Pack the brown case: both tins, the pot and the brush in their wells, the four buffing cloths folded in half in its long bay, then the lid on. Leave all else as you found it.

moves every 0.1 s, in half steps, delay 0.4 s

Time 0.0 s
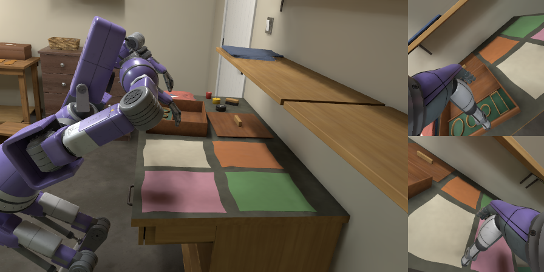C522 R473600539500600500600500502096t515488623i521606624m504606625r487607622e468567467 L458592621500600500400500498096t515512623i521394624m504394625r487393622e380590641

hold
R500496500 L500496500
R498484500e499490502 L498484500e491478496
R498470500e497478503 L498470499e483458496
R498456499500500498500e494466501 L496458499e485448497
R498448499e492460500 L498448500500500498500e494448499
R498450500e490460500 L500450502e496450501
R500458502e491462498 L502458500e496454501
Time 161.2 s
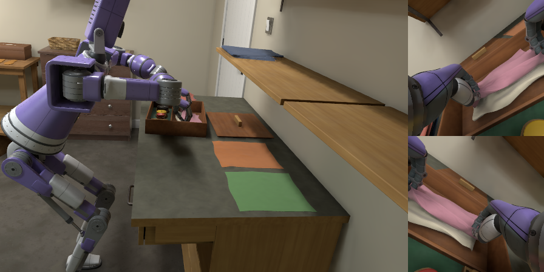C522 R490629623518598501598481505000t516547620i520560625m504557624r488554622e478576549 L488630669519598501402519495000t517452621i521439625m505442624r487445622e390574705

hold
hold
hold
R496500501 L496500499
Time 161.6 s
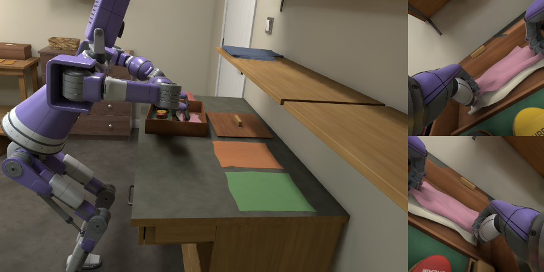C522 R488633623521598501598479505000t516547620i520560625m504557624r488554622e477579550 L486633669520598501402520495000t517452621i521439625m505442624r487445622e388574705

R492500500e500516498 L490498500
R489500498e498524499 L488498501
R491500498e498520499 L491498498
Re498510500 L496500499
R498500500 L498502500502500500500
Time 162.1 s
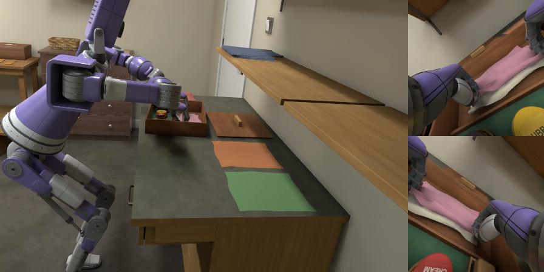C522 R488633623521598501598479505000t516547620i520560625m504557624r488554622e477579550 L485633669520598501402520495000t517452621i521439625m505442624r487445622e388574705

hold
L500500500
hold
hold
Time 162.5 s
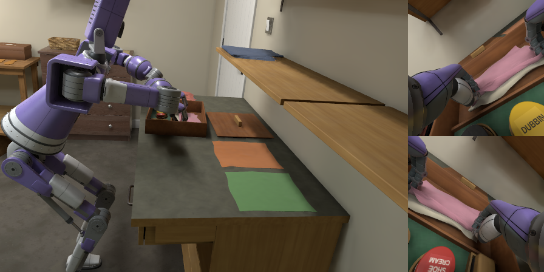C522 R486633622521598501598479505000t516547620i520560625m504557624r488554622e477583550 L483633669520598501402520495000t517452621i521439625m505442624r487445622e386573705

Rt501506497i500490496m500499499r500503500 Lt500495497i500510496m500501499r500497500
Rt500492502i501499499m500505501r500508500 Lt499509502i500501499m499496501r500492500
Rt499482504i501506500m500509502r500509499 Lt498519503i500495500m499492501r500491500
Rt499480504i501507500m500509501r500510500 Lt498521504i500493501m500492502r500491500
Ri500507501m500505501r500506500
Rt500494500 Lt500506501i500498500
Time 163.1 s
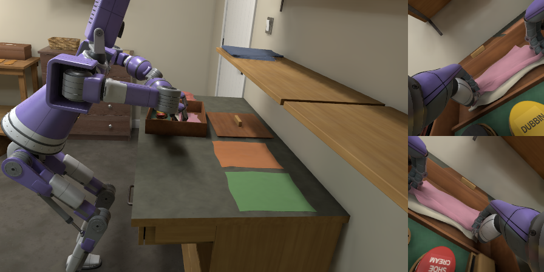C522 R486633623521598501598479505000t516547620i520560625m504557624r488556622e477583550 L483633669520598502402520495000t517453621i521440625m505442624r487444622e386573705

Rt500499500 Lm500499500
hold
hold
R500498500t500499500i500501500m500501500r500501500 L500498500i500499500m500499500r500499500
